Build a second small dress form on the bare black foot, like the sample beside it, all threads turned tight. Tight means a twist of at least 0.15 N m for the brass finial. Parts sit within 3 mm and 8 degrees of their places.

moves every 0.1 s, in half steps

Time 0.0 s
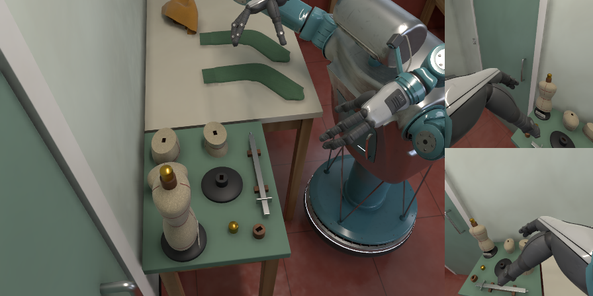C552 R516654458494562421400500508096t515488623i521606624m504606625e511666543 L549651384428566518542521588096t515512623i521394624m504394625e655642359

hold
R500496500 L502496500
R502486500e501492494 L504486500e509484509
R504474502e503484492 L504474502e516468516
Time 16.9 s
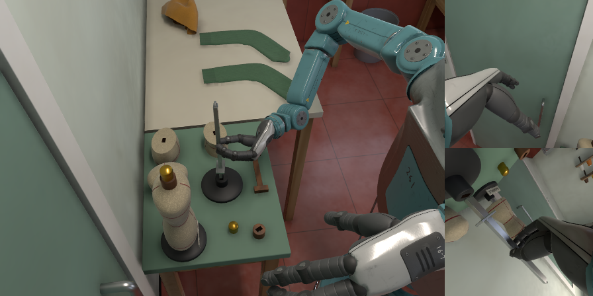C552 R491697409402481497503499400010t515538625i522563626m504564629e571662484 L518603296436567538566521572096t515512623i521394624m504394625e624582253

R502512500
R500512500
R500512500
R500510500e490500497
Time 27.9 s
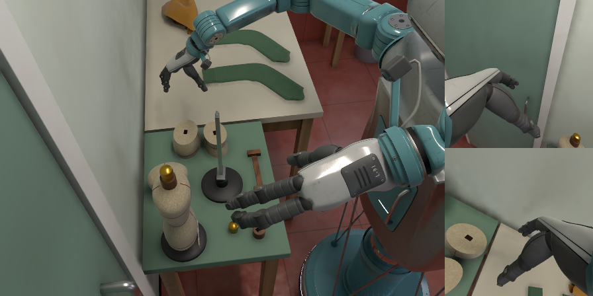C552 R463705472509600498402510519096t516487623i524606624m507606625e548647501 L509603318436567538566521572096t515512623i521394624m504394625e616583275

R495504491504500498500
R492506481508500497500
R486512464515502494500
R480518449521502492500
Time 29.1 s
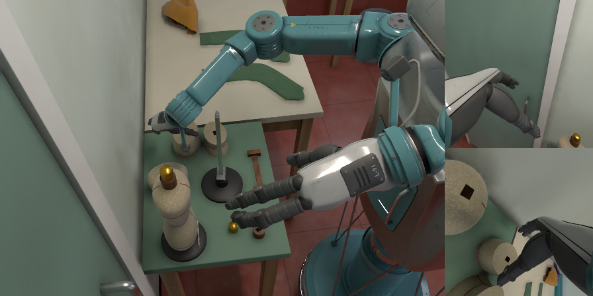C552 R457719440527587542406514531096t516487623i524606624m507606625e520653459 L509603318436567538566521573096t515512623i521394624m504394625e616583276

R501508488
hold
R500500500500500500500
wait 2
R497498506500502500500
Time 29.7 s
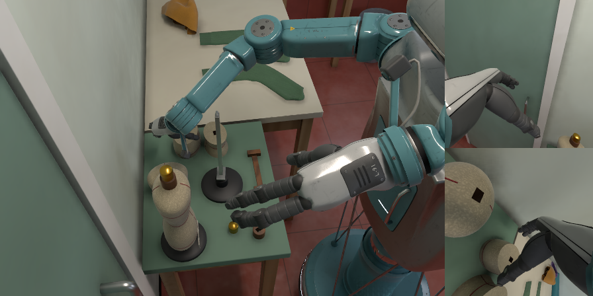C552 R457720438527586544406514531096t516487623i524606624m507606625e520654457 L509603318436567538566521572096t515512623i521394624m504394625e616583276

R497496510500506500500
R499496510500510500500
R499498506502512502500
R502500502504512502500
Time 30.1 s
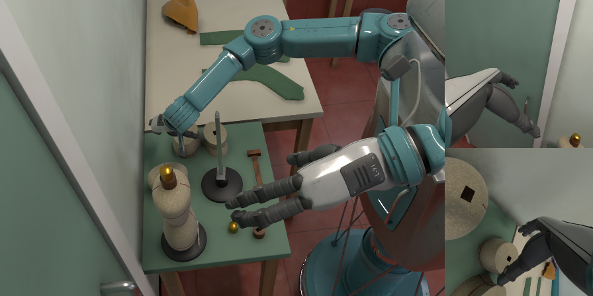C552 R457720440529586542408513537096t516487623i524606624m507606625e520654457 L509603318436567538566521572096t515512623i521394624m504394625e616583276

R502502502504514502500
R502502502504514502500
R502502500504512502500
R505502494506508503500
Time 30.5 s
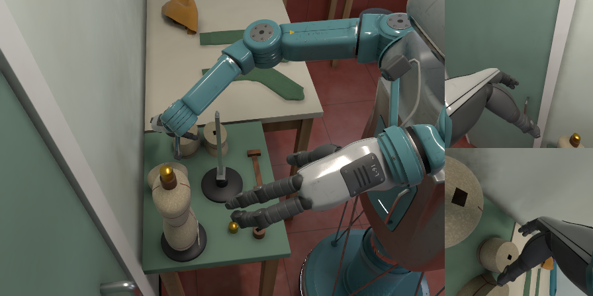C552 R458720440532585542412511545096t516487623i524606624m507606625e519655454 L509603318436567538566521572096t515512623i521394624m504394625e616583276

R505504493506506501500
hold
hold
hold
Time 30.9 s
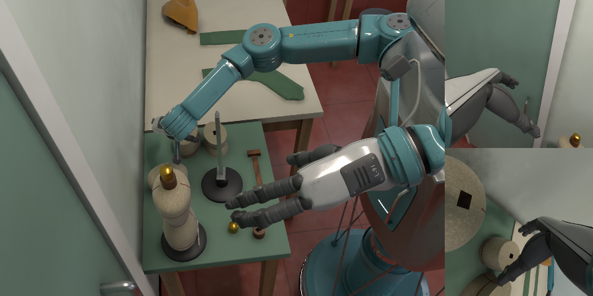C552 R458720440532584543413509548096t516487623i524606624m507606625e519656451 L509603318436567538566521572096t515512623i521394624m504394625e616583276

R502506502
R503514506
R509526513
R510534517500500502500
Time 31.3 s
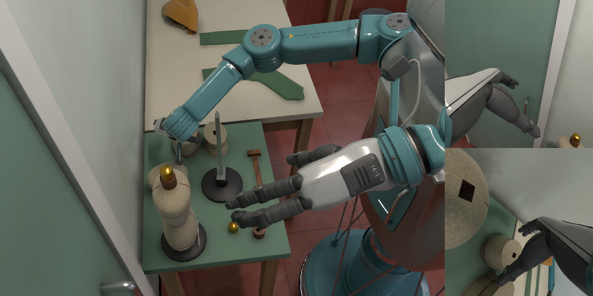C552 R459724441532584543413509548096t516487623i524606624m507606625e519657453 L509603318436567538566521572096t515512623i521394624m504394625e616583276

R512540521
R511540523
R510532517498500500500
R507524513
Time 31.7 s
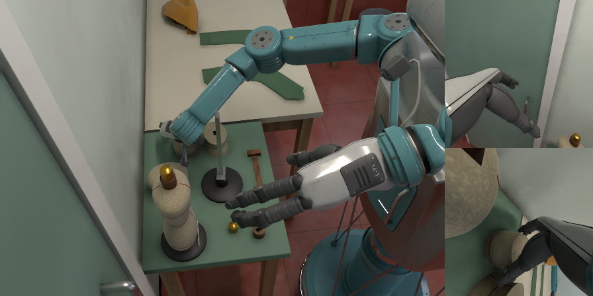C552 R462731445532585542413509548096t516487623i524606624m507606625e521661456 L509603318436567538566521572096t515512623i521394624m504394625e616583276

R503514508
R502510504
R502504502
hold
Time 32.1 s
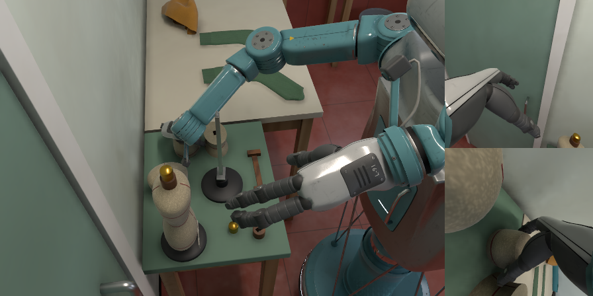C552 R462733446532585542413509548096t516487623i524606624m507606625e521662457 L509603318436567538566521572096t515512623i521394624m504394625e616583276

R500500500
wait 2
Rt499505501i500491501m500494500
hold
Rt500505501i500492501m500494500
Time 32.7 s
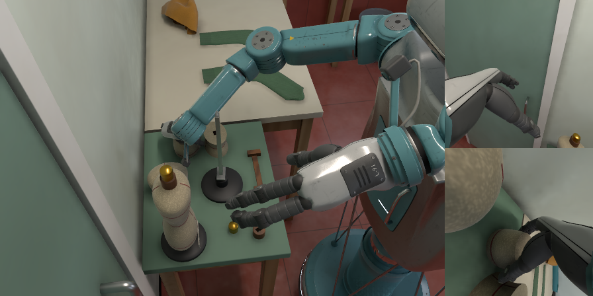C552 R462733446532585542413509548093t515492624i524597625m506601625e521662457 L509603318436567538566521572096t515512623i521394624m504394625e616583276

Rt500507500i500494500m500494500
Ri500494500m500494500
Rt500506500i500495500m500494500
Rt500501500i500501500m500494500
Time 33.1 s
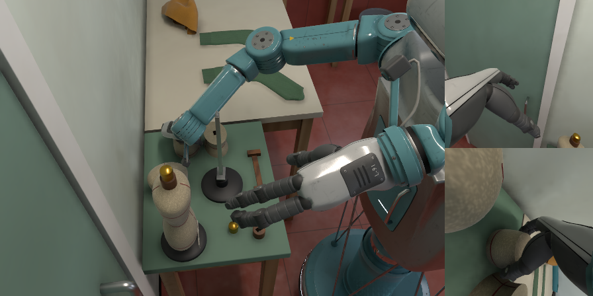C552 R462733446532585542413509548082t516497624i524593625m506595625e521662457 L509603318436567538566521572096t515512623i521394624m504394625e616583276

Rm500499500
Rt500513501i500493500m500496500
Rt500524501i499487501m500491500
Rt501532499i499484500m500486499
Rt501530499
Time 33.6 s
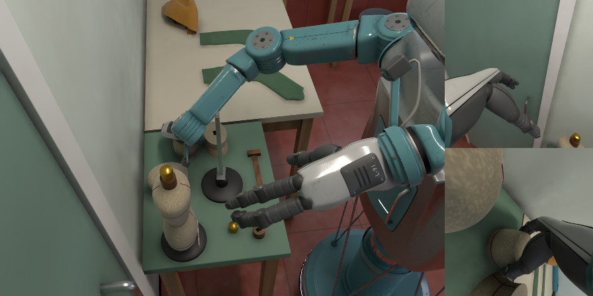C552 R462733446532585542413509548078t516500624i524592625m506594625e521662457 L509603318436567538566521572096t515512623i521394624m504394625e616583276

R500498500t501530499i499484500m500485499
R500492500
R498484500500498500500e498484504
R496472500500492498500
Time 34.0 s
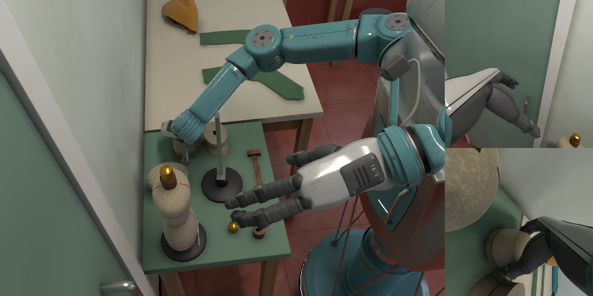C552 R462731446531585543412509547078t516500624i524592625m507594625e521661457 L509603318436567538566521572096t515512623i521394624m504394625e616583276

R492460497498484496500
R488450497495478493500
R485438494495468491500
R483432492493458489500
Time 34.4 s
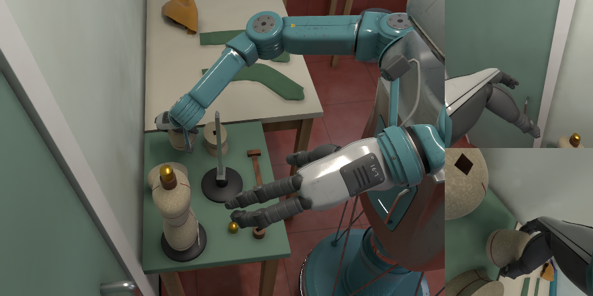C552 R459720445527584546405515529078t516500624i524592625m507594625e521655462 L509603318436567538566521572096t515512623i521394624m504394625e616583276

R481428490493450487500
R483426488491446487500
R485426486491444489500e514456538
R489428487491442489500e514458536
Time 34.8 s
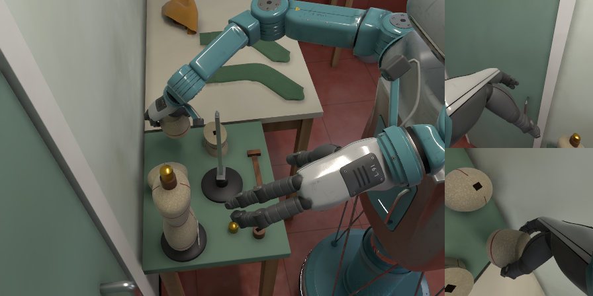C552 R455705443515585550403523489078t516500624i524592625m507594625e523646470 L509603318436567538566521572096t515512623i521394624m504394625e616583275

R496430485493442489500e515464532
R502432484493440491500e518470534
R508430483495440493500
R512432483495440493500
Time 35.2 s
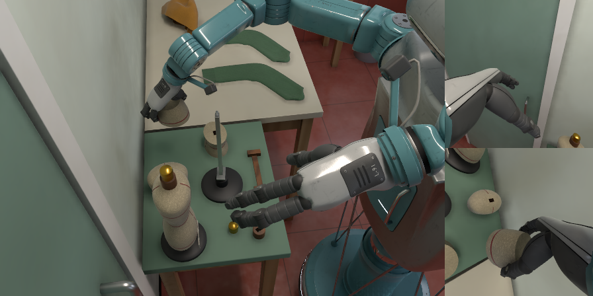C552 R455691439499587549419527449078t516500624i524592625m507594625e527639477 L509603318436567538566521572096t515512623i521394624m504394625e616583275

R514436479494440495500
R519438478493440495500
R525438479494442497500
R527438479494442499500
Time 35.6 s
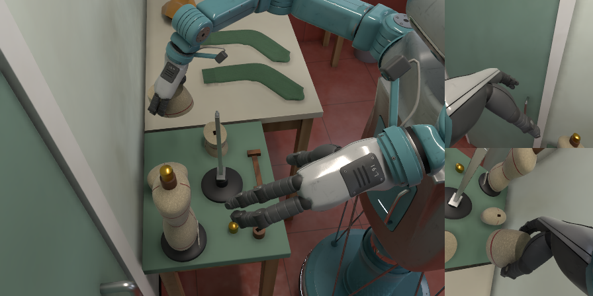C552 R459678435481589541448526419078t516500624i524592625m507594625e531636482 L509603318436567538566521572096t515512623i521394624m504394625e616583275

R529444477494440499500
R529446477492440499500e511484511
R531448477492440499500
R533448478492440501500
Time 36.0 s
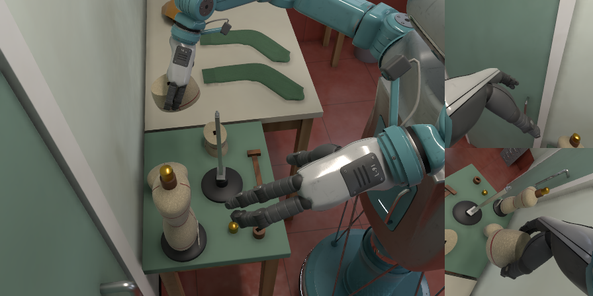C552 R465667429467591524488521403078t516500624i524592625m507594625e533633485 L509603318436567538566521572096t515512623i521394624m504394625e616583276

R537454476492440503500
R537456476492440503500
R537460476492440503500
R537462474492442503500
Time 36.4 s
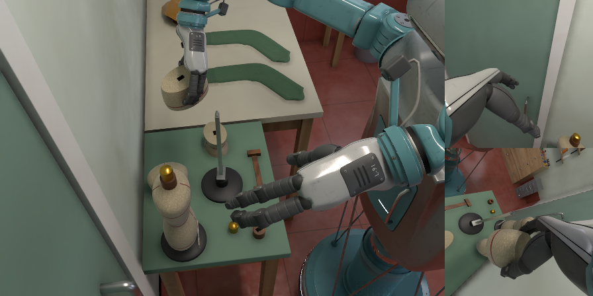C552 R472658423459591501530515406078t516500624i524592625m507594625e534634486 L509603318436567538566521572096t515512623i521394624m504394625e616583276

R539466472491442505500
R539470472489440505500e489498487
R539474472490440503500e488496483
R538478470489442505500e486498480
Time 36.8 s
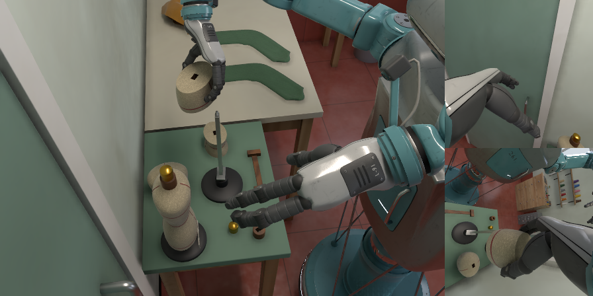C552 R481651417460589477566510426078t516500624i524592625m507594625e532634483 L509603318436567538566521572096t515512623i521394624m504394625e616583276

R537484472489444505500
R533494474492450503500
R527500477494458503500
R522508480494466503500
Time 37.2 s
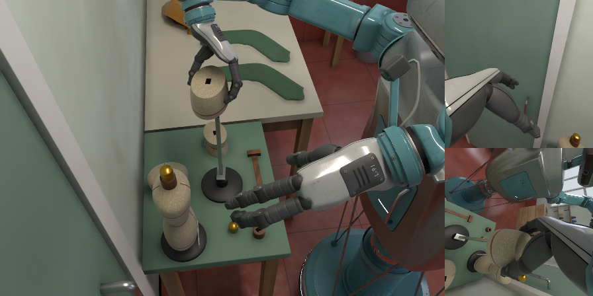C552 R487650411469586459587509452078t516500624i524592625m507594625e529635479 L509603318436567538566521572096t515512623i521394624m504394625e616582276

R518512486496476502500
R511514491498484502500
R506514497498492500500
R502512500
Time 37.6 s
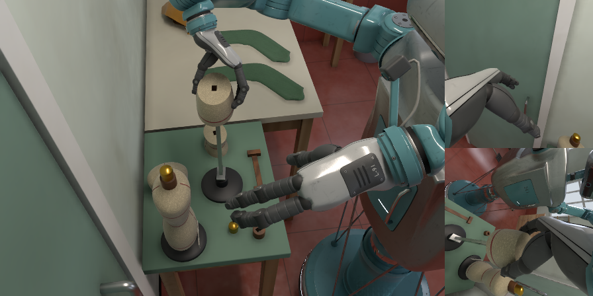C552 R490653409473585454592508461078t516500624i524592625m507594625e528637478 L509603318436567538566521572096t515512623i521394624m504394625e616582276

R500508500500500500500
R500504500
hold
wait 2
R500502500
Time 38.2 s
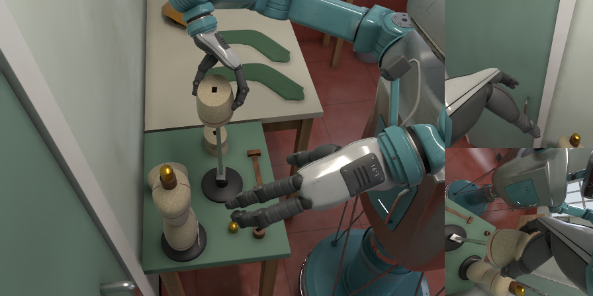C552 R490654409473585454592509461078t516500624i524592625m507594625e528638478 L509603318436567538566521572096t515512623i521394624m504394625e616582276

R502504500
R502506502498500500500
R502508502
R502510500
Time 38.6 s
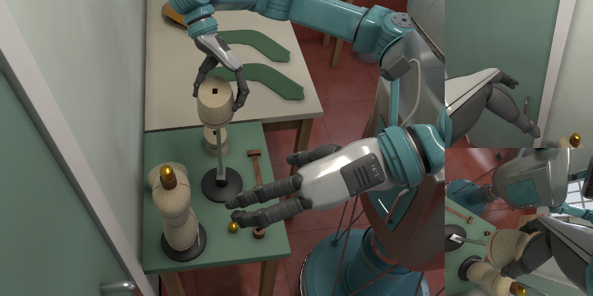C552 R490656409473584454592508461078t516500624i524592625m507594625e528639479 L509603318436567538566521572096t515512623i521394624m504394625e616582276

R502512500
R500512500
R500510500e500496502
R500510500
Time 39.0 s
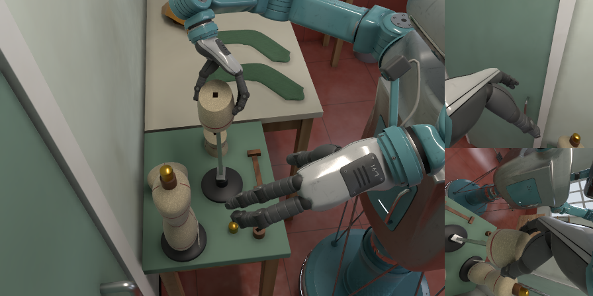C552 R490659409473584454592508461078t516500624i524592625m507594625e529640479 L509603318436567538566521572096t515512623i521394624m504394625e616583276

R500510500
R500510500
R500510500
R500508500
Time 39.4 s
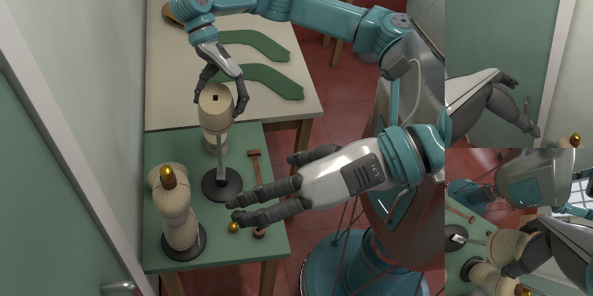C552 R490661409473584454592508461078t516500624i524592625m507594625e529641480 L509603318436567538566521572096t515512623i521394624m504394625e616583276

R500506500
hold
hold
hold
R502506502
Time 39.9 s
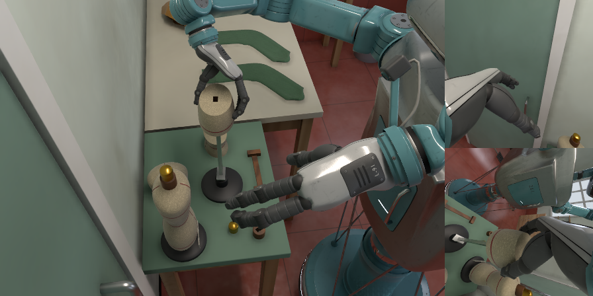C552 R490662409473584454592508461078t516500624i524592625m507594625e529641480 L509603318436567538566521572096t515512623i521394624m504394625e616583276

R502516502
R500532500
R500544498
R500562500500500498500
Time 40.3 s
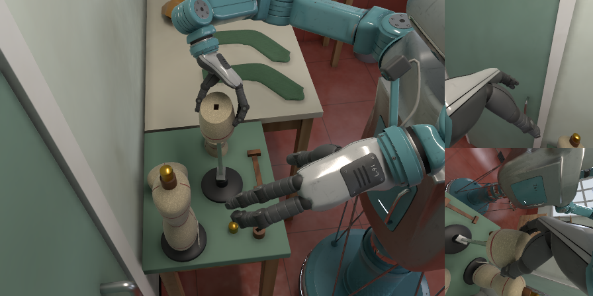C552 R490669409473584454592508461078t516500624i524592625m507594625e529644481 L509603318436567538566521572096t515512623i521394624m504394625e616583276

R500574500
R502584502e509532509
R502588500e509530509
R502588500
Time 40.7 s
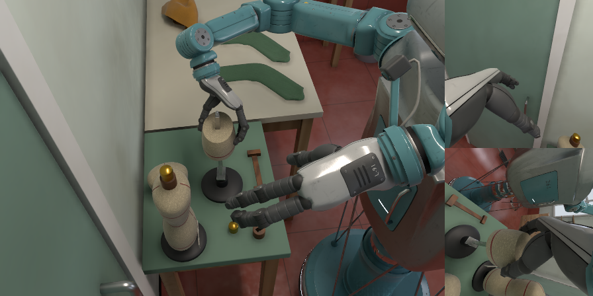C552 R490687409473585454592507460078t516500624i524592625m507594625e531651483 L509603318436567538566521572096t515512623i521394624m504394625e616583276

R500588500
R500588500
R502586500
R502578500500498500500e503528494
